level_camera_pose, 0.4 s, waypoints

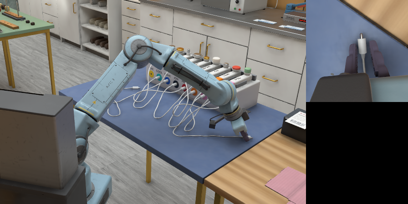R 355 691 1159, 53 85 -2, -5 1 -100, 21. Camera 706, 1 44 90, 100 -2 0
R589673540553585498495501400021

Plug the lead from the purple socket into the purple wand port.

R589673540553585498495501400002
